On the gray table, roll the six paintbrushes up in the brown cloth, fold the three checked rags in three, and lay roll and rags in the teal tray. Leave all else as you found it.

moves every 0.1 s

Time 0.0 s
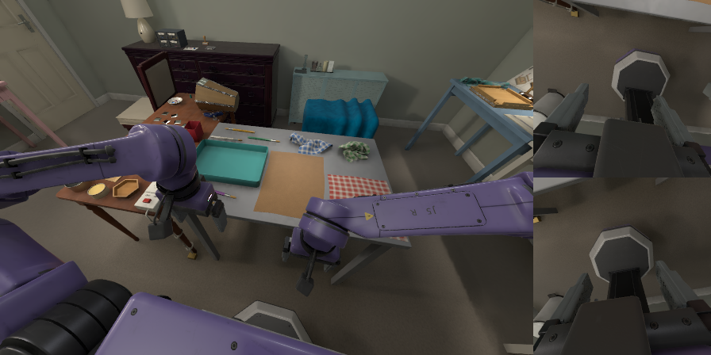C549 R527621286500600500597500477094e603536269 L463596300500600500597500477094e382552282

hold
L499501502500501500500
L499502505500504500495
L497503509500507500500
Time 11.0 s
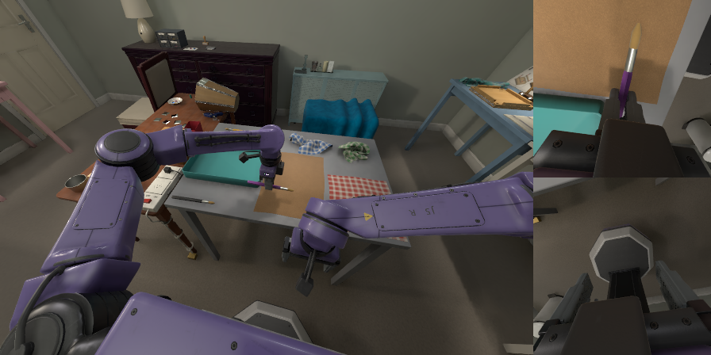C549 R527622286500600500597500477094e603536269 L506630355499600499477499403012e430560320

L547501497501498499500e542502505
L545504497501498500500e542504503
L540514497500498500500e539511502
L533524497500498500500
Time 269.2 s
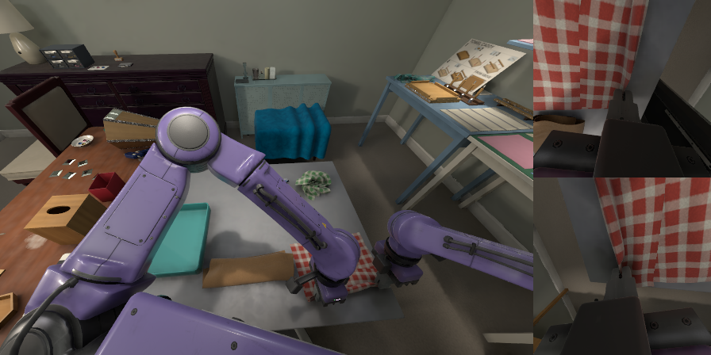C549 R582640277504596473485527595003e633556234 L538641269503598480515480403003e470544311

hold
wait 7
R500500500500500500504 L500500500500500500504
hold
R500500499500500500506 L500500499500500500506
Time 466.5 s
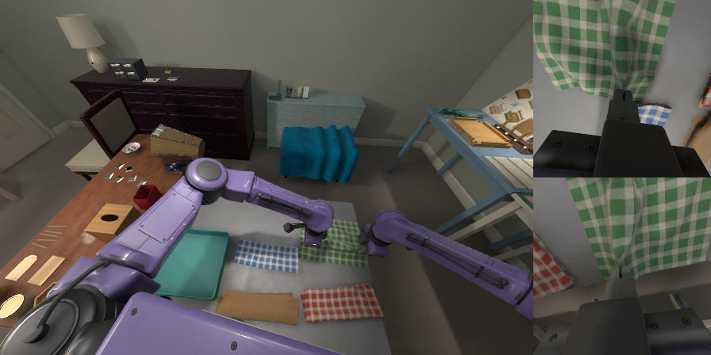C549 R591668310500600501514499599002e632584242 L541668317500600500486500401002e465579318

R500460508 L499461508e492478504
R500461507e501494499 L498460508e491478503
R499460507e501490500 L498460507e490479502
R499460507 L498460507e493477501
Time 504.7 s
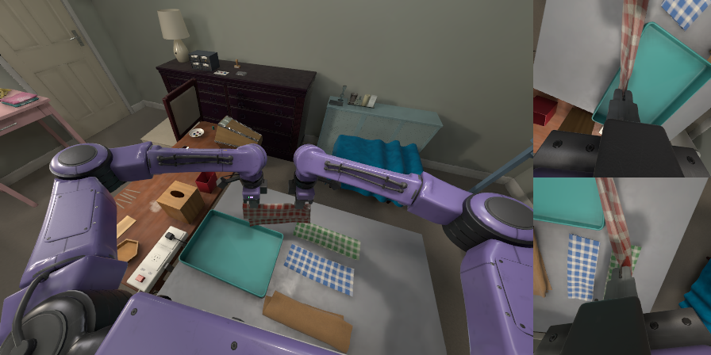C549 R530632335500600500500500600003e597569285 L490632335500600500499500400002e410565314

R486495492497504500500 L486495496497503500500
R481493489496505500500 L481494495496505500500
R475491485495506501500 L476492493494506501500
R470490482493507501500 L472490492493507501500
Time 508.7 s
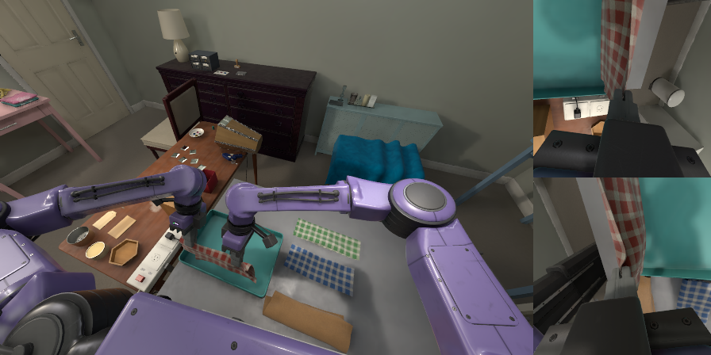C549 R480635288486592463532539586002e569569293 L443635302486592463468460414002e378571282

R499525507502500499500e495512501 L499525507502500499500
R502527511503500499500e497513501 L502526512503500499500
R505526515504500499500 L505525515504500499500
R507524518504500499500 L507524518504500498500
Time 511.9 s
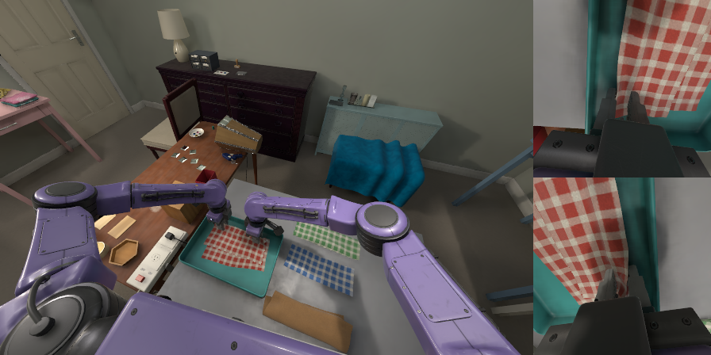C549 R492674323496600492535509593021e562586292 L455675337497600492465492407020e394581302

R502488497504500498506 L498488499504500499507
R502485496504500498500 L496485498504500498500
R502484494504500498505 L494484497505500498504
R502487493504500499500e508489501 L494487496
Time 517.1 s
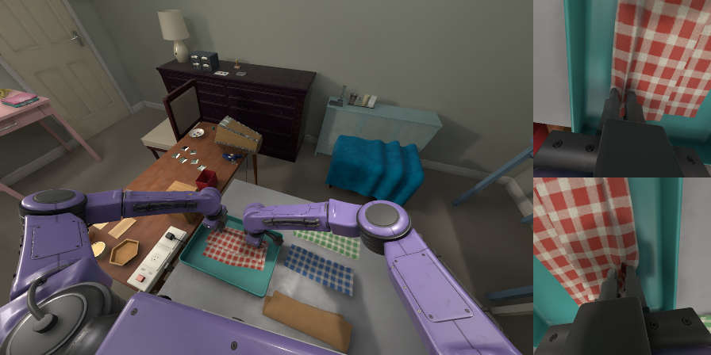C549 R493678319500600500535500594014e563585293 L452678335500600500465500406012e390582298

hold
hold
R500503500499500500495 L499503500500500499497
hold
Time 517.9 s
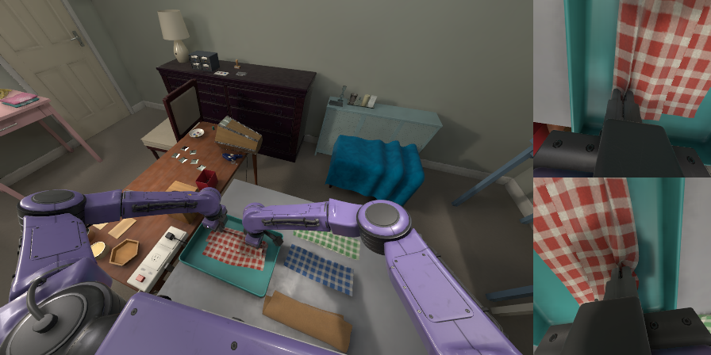C549 R492678319500600500535500594003e563585293 L452678335500600501465501406006e389582298

R501503501500501499504
R500500501500500500500 L500501501
hold
L500501501500500500508
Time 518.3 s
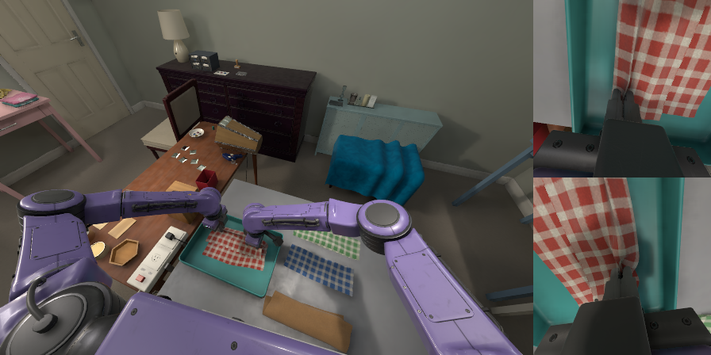C549 R492678319500600500535500594005e563585293 L452678335500600501465501406006e389582297

hold
hold
R500500500500500500497 L500501500500500500506
hold
hold
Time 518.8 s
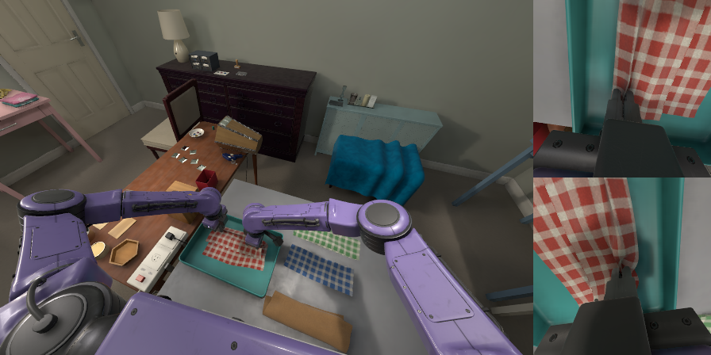C549 R492678319500600500535500594003e563585293 L452678335500600501465501406006e389582297

hold
hold
R500501500500500500506
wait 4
R500497500 L499497499
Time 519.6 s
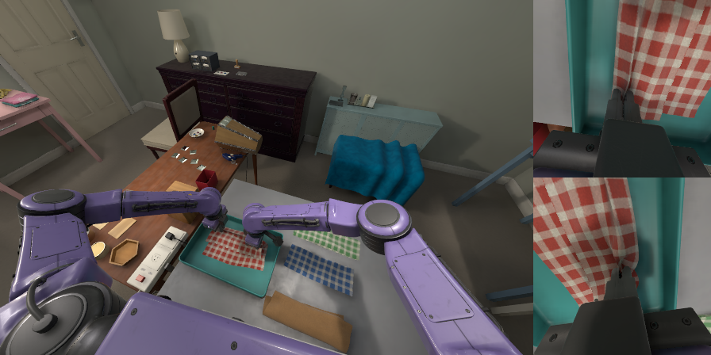C549 R492678319500600500535500594003e563585293 L452678335500600501465501406006e389582297

R500493500 L499493498
R500487500 L499488497
R500483500 L498483496
R499478498 L498478494
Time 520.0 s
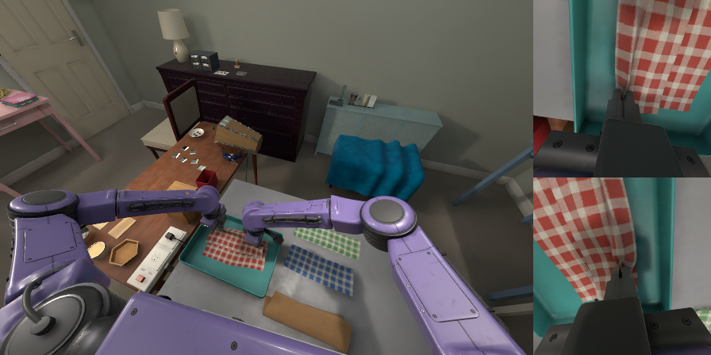C549 R492673319500600500535500594003e564582293 L452674334500600501465501406006e388580296

R499474496e504486502 L497474493
R497472493e506483501 L497472491
R497472491e505484501 L496472490
R495472489e502481501 L495472490
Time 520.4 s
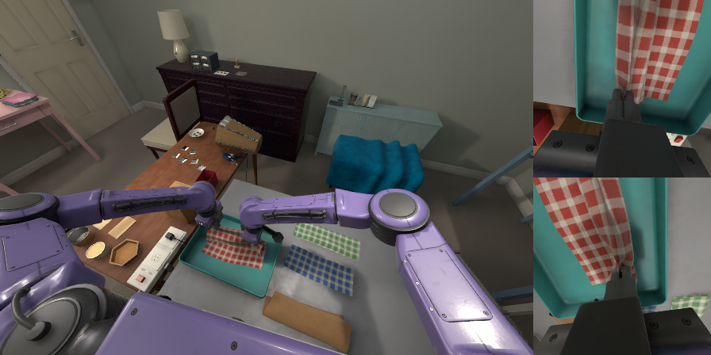C549 R492665317500600501535500594003e565577293 L450666331500600501465501406006e384577291

R495473487e502483501 L495473489
R494473486 L495473489
R494473487 L496474489
R495473487499500500500 L496474489
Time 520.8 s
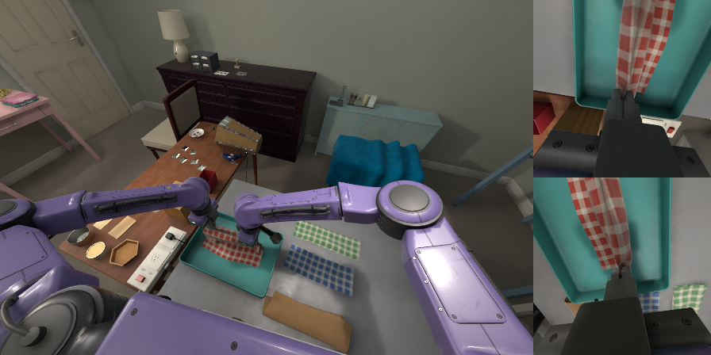C549 R489654312500600501535500594003e566570294 L449655327500600501465501406006e380575286

R495473487 L496473490
R495472487e500486499 L496472490499500500500
R495472488499500500500 L496472490498500501500
R496472490498500501500 L496472491
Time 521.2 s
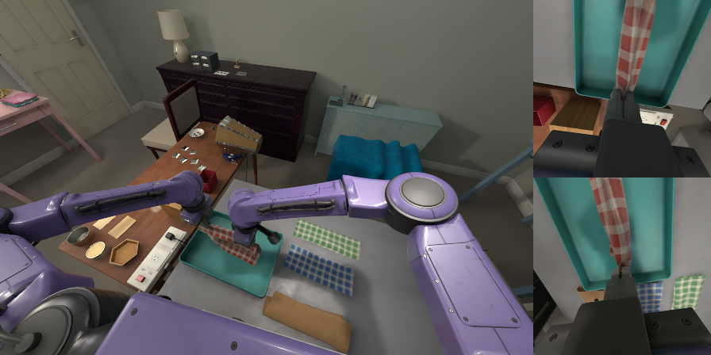C549 R488644307499600500535501594003e567564293 L447645323500600500465500406006e378574280

R497472492497500501500 L497472492497500501500
R497474493497500501500 L497474494497500501500
R498477495497500501500 L498478495497500501500
R498482496 L498483496498500501500
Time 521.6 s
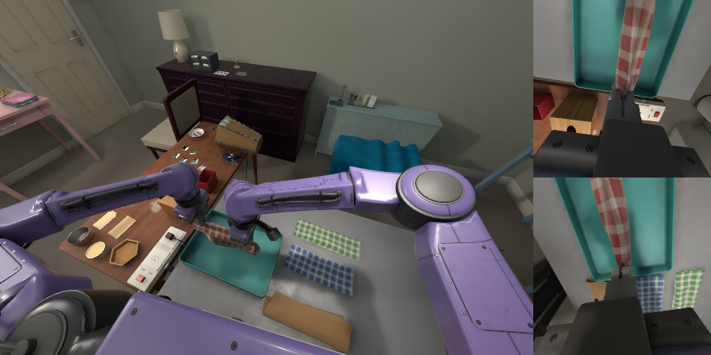C549 R487636305498600496535504594003e567559292 L446636321499600497465497406006e376572278

R499487497e502497499 L499487497498500501500
R499493498499500500500e501500500
hold
L500499500
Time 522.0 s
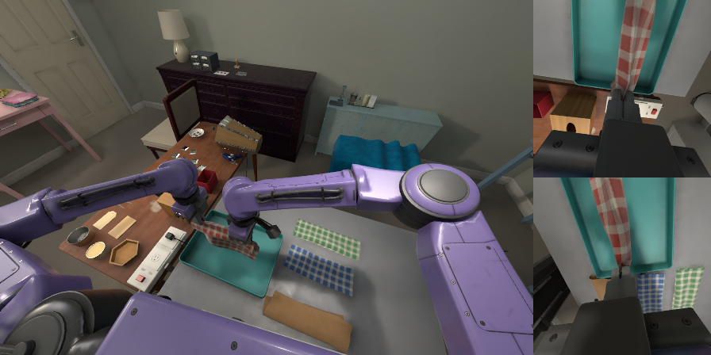C549 R486633304498600495535505594003e568558292 L446634321498600496465495406006e376572278

L500500500
hold
hold
hold
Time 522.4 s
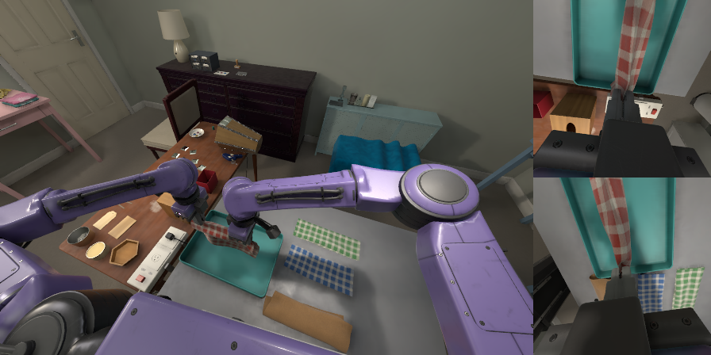C549 R486633304498600495535505594003e568558292 L446634321498600496465495406006e376572278

hold
hold
hold
hold
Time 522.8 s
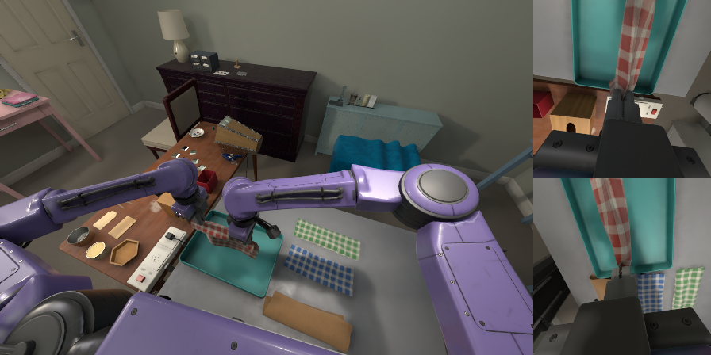C549 R486633304498600495535505594003e568558292 L446634321498600496465495406006e376572278

hold
hold
hold
hold
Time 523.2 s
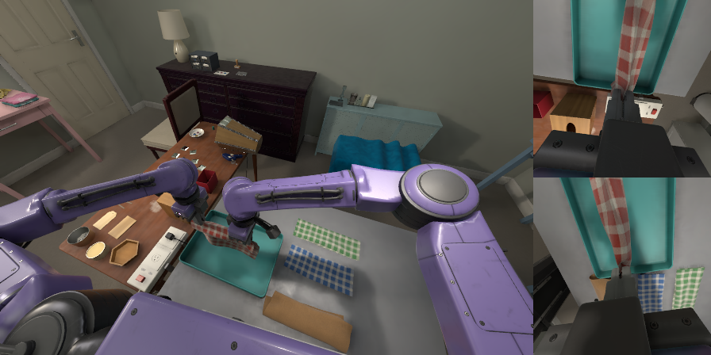C549 R486633304498600495535505594003e568558292 L446634321498600496465495406006e376572278

hold
hold
hold
hold
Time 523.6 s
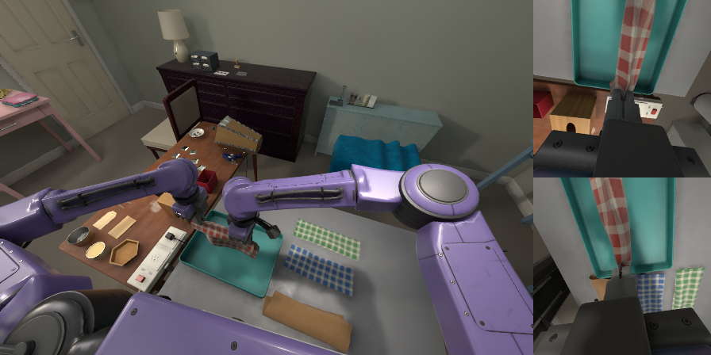C549 R486633304498600495535505594003e568558292 L446634321498600496465495406006e376572278

hold
hold
hold
R499500496498500501500 L499500496498500501500
R498500492495500502500 L498499492496500502500
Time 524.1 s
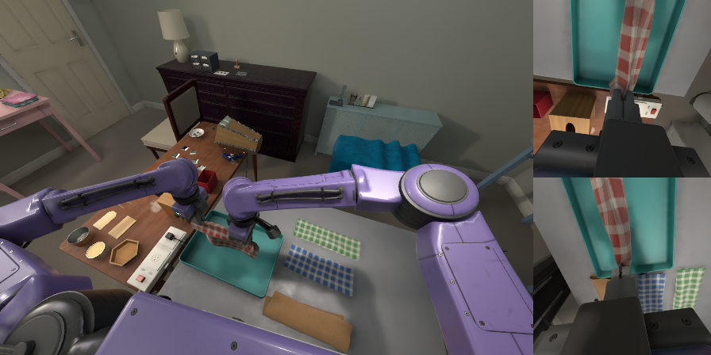C549 R486633304498600494535506594003e568558292 L446634320498600495465494406006e376572278

R496500487492500503500 L496499486492500503500
R495499483489500504500 L494499482489500504500
R493499478486500505500 L492499476486500505500
R492500474484500506500e506518502 L491499472484500506500
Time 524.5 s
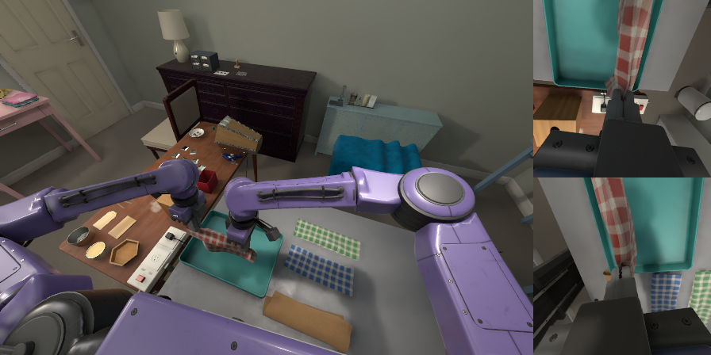C549 R485633299494598483534518592003e569560292 L444634315494598484466483408006e377572279

R492505473484500507500 L491503471483500507500
R493510476485501506500 L492509475484500506500
R497518486 L495517485
R500524496496500501500 L498523495
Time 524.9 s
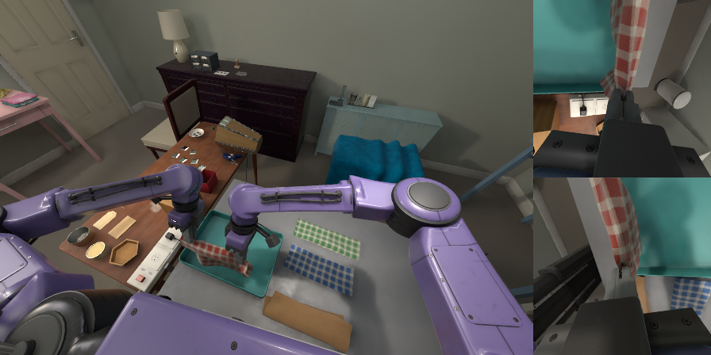C549 R482637290487593466533537587003e570568293 L441637306487593466468463413006e377572281

R501528503500500500500e499516501 L501527503501500500500
R502528507503500499500e498515501 L503528507503500499500
R504527510504500499500e498514500 L505527511504500498500e502505504
R506525513505500498500e498511500 L506525514505500498500e505506508
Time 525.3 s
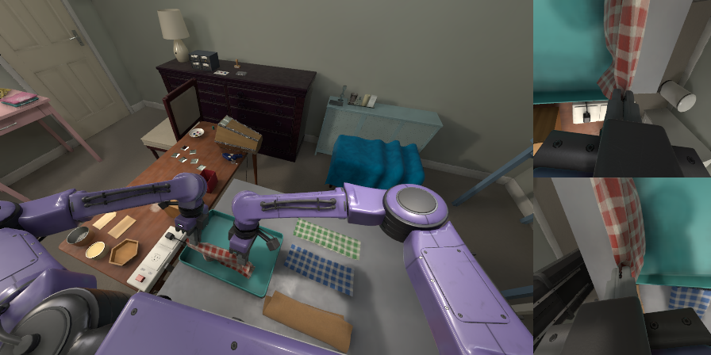C549 R483646293488594468533534588003e569573293 L442646308488594468467466412006e379573283

R507524517505500498500 L506523517505500498500
R508523519505500498500 L507523518506500498500
R508522520505500498500 L508522520506500498500
R508521520506500498500 L508521521506500498500
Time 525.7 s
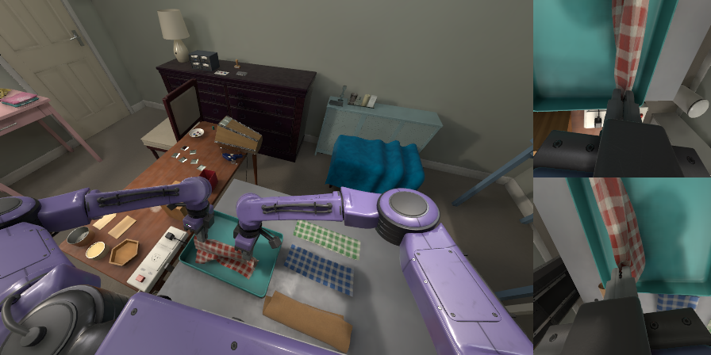C549 R486655299490596474534528590003e569576293 L445655315490596474466472410006e381575287

R508521520506500498500 L508521520506500498500
R508521520506500498500e499510499 L508521520506500497500
R508521520506500498500 L508521520507500497500
R508521521507500498500 L508521521507500497500
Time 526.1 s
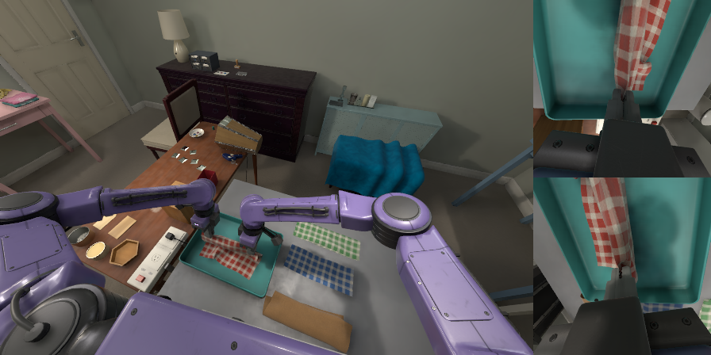C549 R488663307493598481534521592003e568579293 L447663322493598481466480408006e384577292

R508521520508500497500 L508521520508500497500
R508521520508500497500 L508521520508500497500e506511506
R508521521508500497500 L507521520508500497500e505511505
R507521520508500497500 L507520520508500497500e506509506
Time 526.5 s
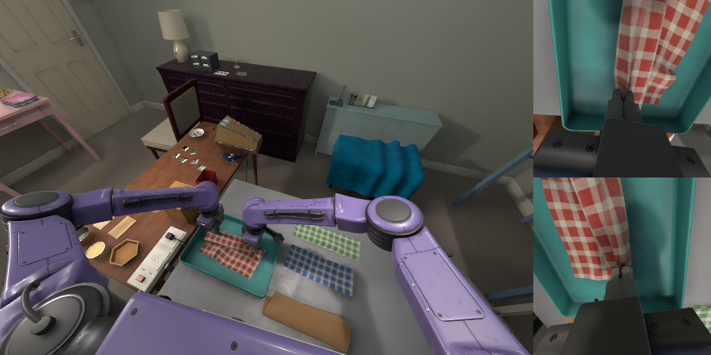C549 R491670314496599490535511593003e566582293 L450670329496599490465489407006e387580295

R507519518508500497500 L506519518508500497500
R506517514507500497500 L506516515508500497500
R505513511506500498500 L504513510506500498500
R503510507505500499500 L503510507505500498500
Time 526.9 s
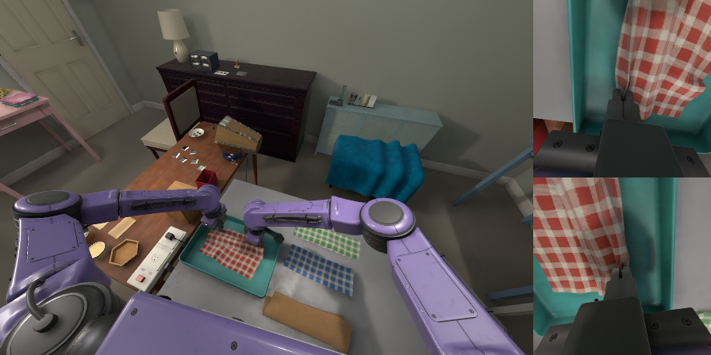C549 R493676319499600498535502594003e564584293 L452676334499600498465498406005e389581296

R501506504 L502506504
R500503502502500499500
R500501500
hold
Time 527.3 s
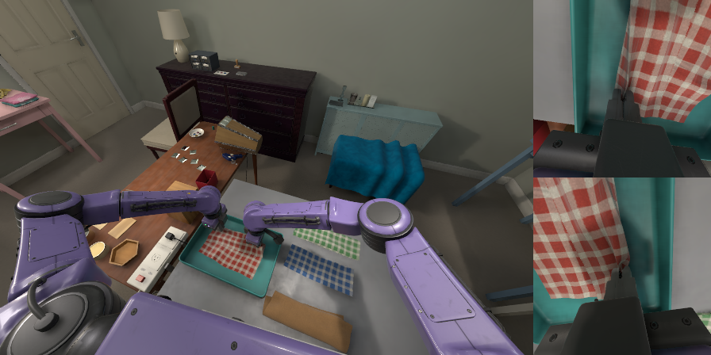C549 R493677320500600500535500594003e563584293 L452677335500600500465500406005e389582296

R501500500500500500500
L500500500500500500490
L500502500
L500504500
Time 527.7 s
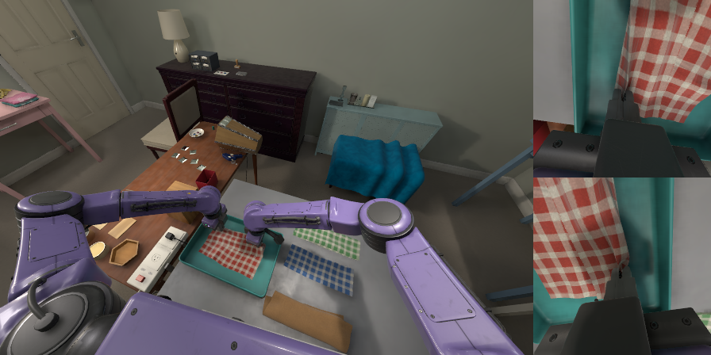C549 R493677320500600500535500594003e563584293 L452677335500600500465500406004e389582296

L500505500
L500505500500500500506
hold
hold
hold
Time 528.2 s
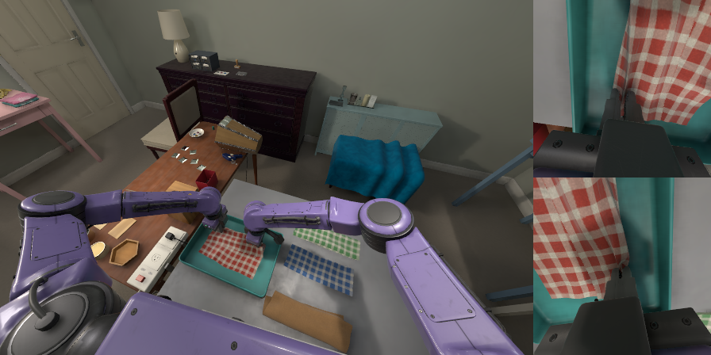C549 R493677320500600500535500594003e563584293 L452678335500600500465500406010e389583297

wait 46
L500500500500500500507
hold
hold
hold
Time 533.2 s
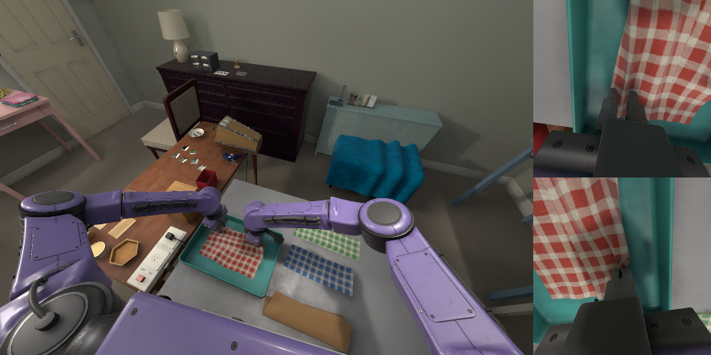C549 R493677320500600500535500594003e563584293 L452678335500600500465500406017e389583297

L500500499500500500507
hold
L500501500500500500506
hold
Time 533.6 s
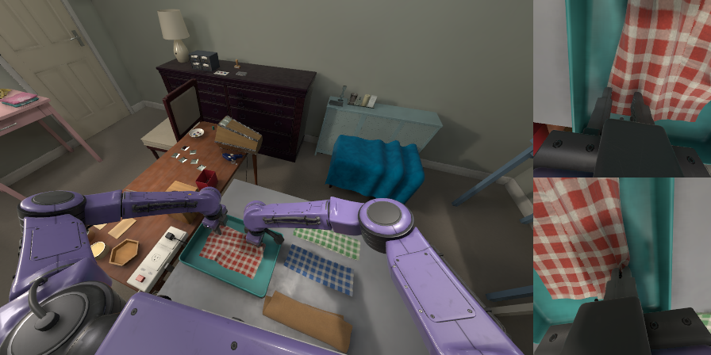C549 R493677320500600500535500594003e563584293 L452678335500600500465500406030e389582297

L500501500500500500504
hold
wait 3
L500499500
L500496500
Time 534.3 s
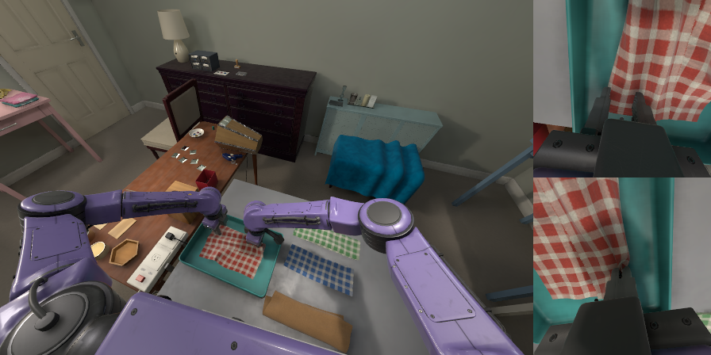C549 R493677320500600500535500594003e563584293 L452678335500600500465500406034e389582297

L500493500
L500490500
L501488502
L502488504
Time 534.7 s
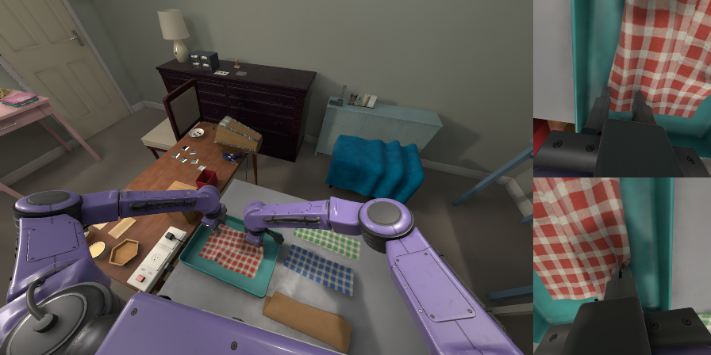C549 R493677320500600500535500594003e563584293 L452675335500600500465500406034e389581296

L502491505
L502494504
hold
hold
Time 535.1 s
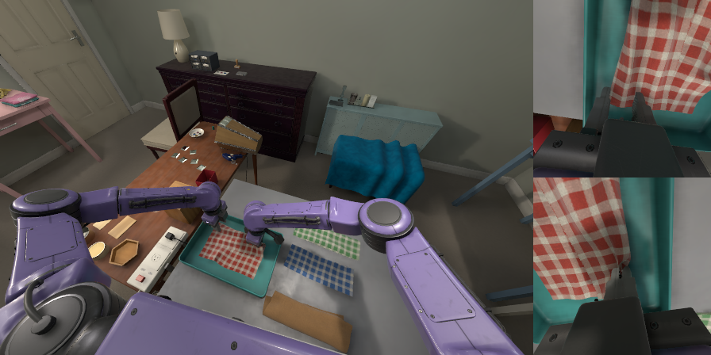C549 R493677320500600500535500594003e563584293 L453673336500600500465500406034e389581297

hold
L500501501
L501502501
L501504501
L501505501
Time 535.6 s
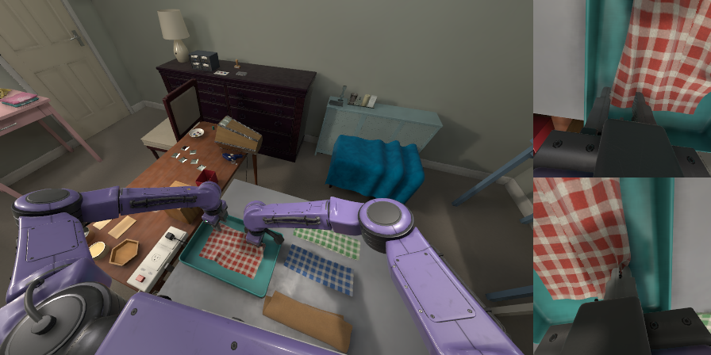C549 R493677320500600500535500594003e563584293 L453673337500600500465500406034e389581297

L501505501
L501504501
L500505500
L500506500
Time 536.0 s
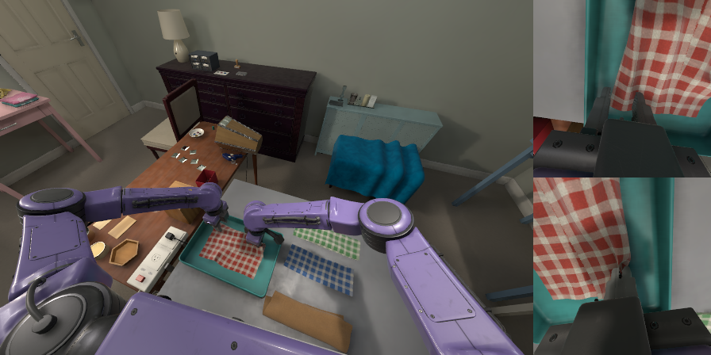C549 R493677320500600500535500594003e563584293 L453675337500600500465500406034e390581298

L500507500
L500507500
L500505500
L500504499
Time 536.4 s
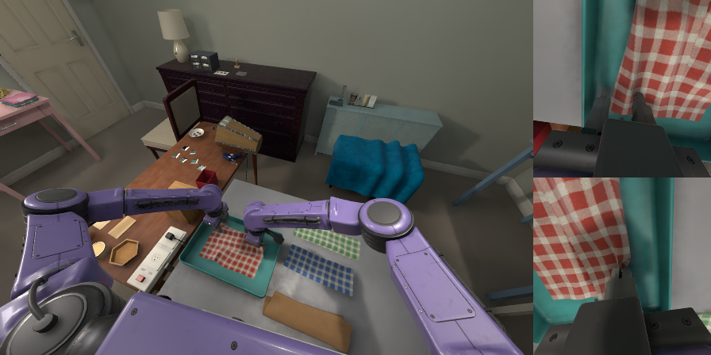C549 R493677320500600500535500594003e563584293 L453677337500600500465500406034e390582298

hold
hold
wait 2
L500501500
L500502500500500500495
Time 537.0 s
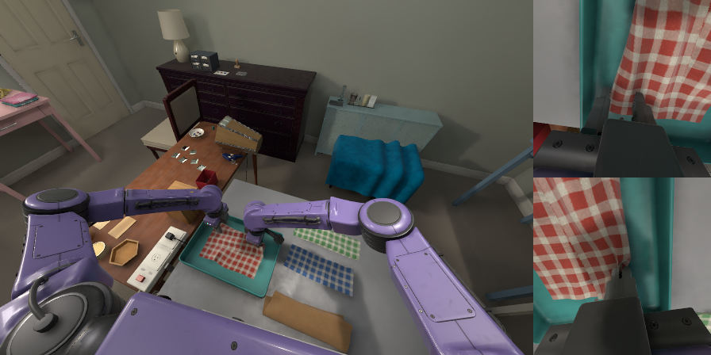C549 R493677320500600500535500594003e563584293 L453678337500600500465500406034e391582298

L500503500
L500503500500500500494
L500503500
hold
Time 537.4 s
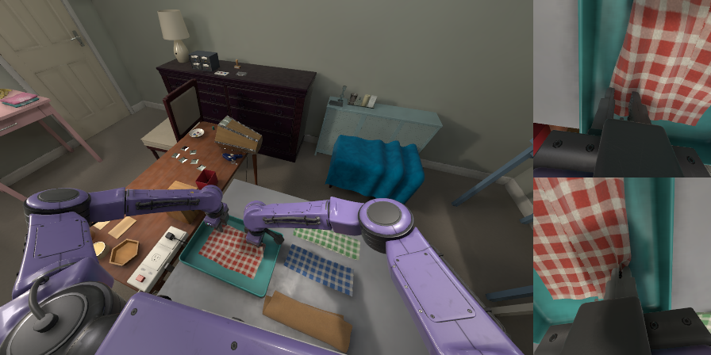C549 R493677320500600500535500594003e563584293 L453679337500600500465500406023e391582299

hold
L500503500500500500495
hold
L500502501500500500494
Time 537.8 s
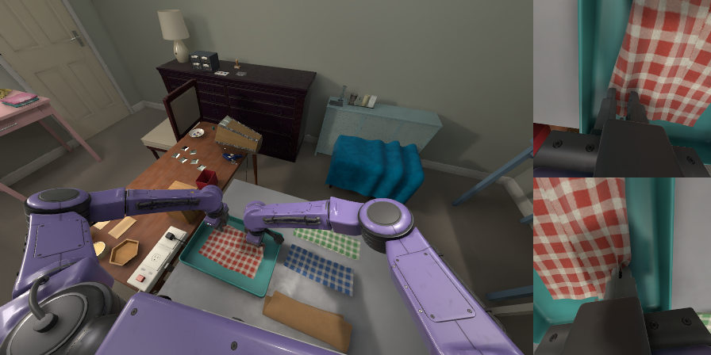C549 R493677320500600500535500594003e563584293 L453678337500600500465500406014e391582299

hold
L500502500500500500495
L500503500
L500503500500500500497
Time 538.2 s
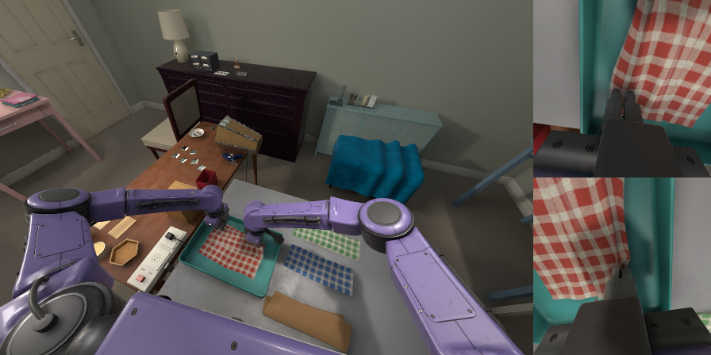C549 R493677320500600500535500594003e563584293 L453678337500600500465500406003e391582299

hold
L499502500
hold
hold
L499503500
hold
L499502500
hold
L499503500
hold
hold
L499502500
hold
hold
L499503500
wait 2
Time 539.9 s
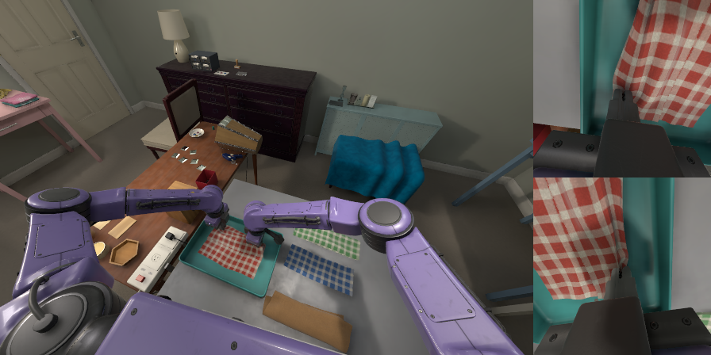C549 R493677320500600500535500594003e563584293 L453678337500600500465500406003e391582299

L499502500
hold
L499503500
hold
hold
L499502500
hold
L499503500
hold
hold
L499502500
hold
L499503500
hold
hold
hold
L499502500
hold
hold
L499503500
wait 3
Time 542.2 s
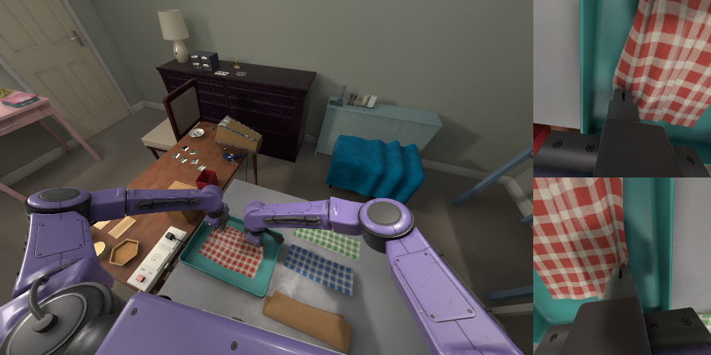C549 R493677320500600500535500594003e563584293 L453678337500600500465500406003e391582299

L499502500
hold
L499503500
hold
hold
L499502500
hold
L499503500
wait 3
L499502500
hold
L499503500
hold
hold
L499503500500500500497
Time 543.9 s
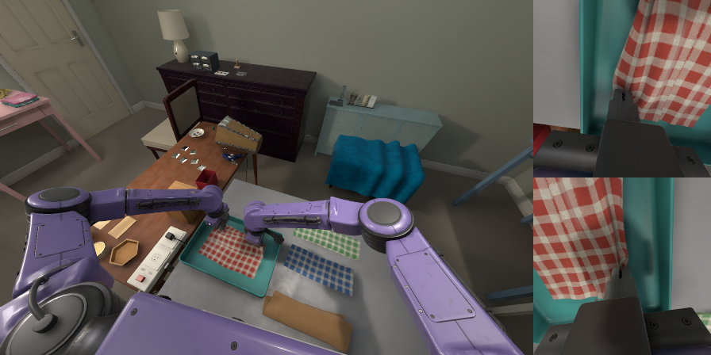C549 R493677320500600500535500594003e563584293 L453678337500600500465500406003e391582299

hold
hold
L499503500500500500506
hold
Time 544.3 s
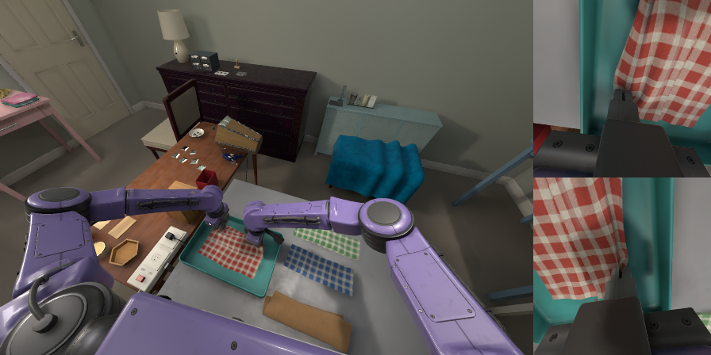C549 R493677320500600500535500594003e563584293 L453678337500600501465500406002e391582299

hold
R500498500500500500492 L499499499500499500492
R500494499e504499500 L498496498
R500489499 L498490497
